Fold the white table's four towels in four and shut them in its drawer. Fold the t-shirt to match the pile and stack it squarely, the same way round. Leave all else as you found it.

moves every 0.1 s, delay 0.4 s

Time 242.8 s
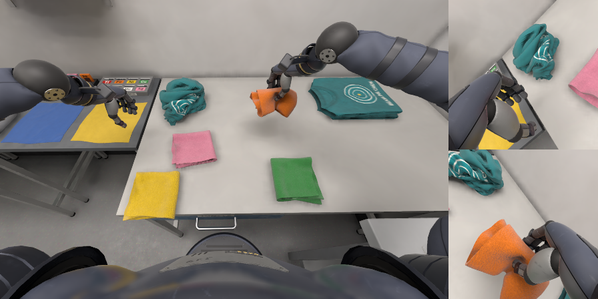C557 R545591363500600500457500590018t519535623i520568625m504568624r488565622l472566609e620546292 L424598342500600500485500401044t515483624i521424625m504424625r487424622l472421609e368543257 E500556

hold
hold
hold
hold
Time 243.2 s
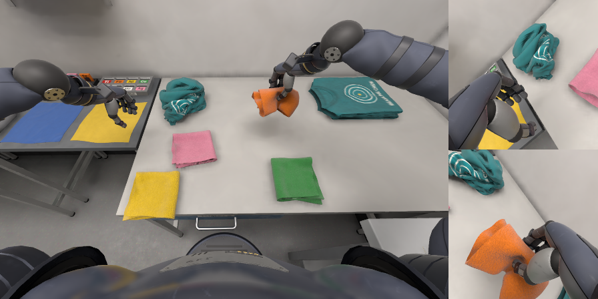C557 R546590363500600500456500590018t519535623i520568625m504568624r488565622l472566609e621546291 L424598342500600500485500401044t515483624i521424625m504424625r487424622l472421609e368543256 E500556

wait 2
B494500500
B483500500
B471500500
B460500500
B451500500
B444500499
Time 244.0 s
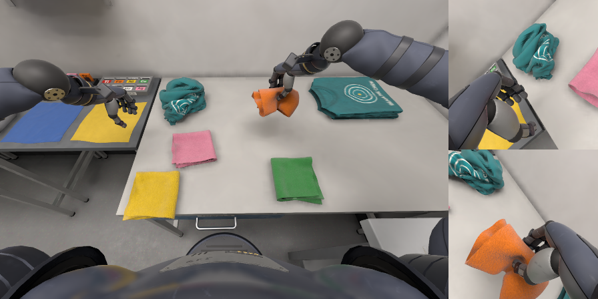C557 R546590362500600500456500590018t519535623i520568625m504568624r488565622l472566609e620546291 L424598342500600499485500401044t515483624i521424625m504424625r487424622l472421609e368543256 E500556

B439500499
B437500500
R500499499 B436500500
B438500500
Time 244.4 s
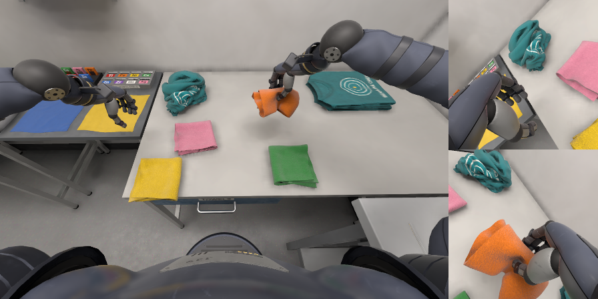C557 R546590363500600500456500590018t519535623i520568625m504568624r488565622l472566609e620546291 L424598342500600500485500401044t515483624i521424625m504424625r487424622l472421609e368543256 E500556

B442500500
B449500500
B458500500
B468500500
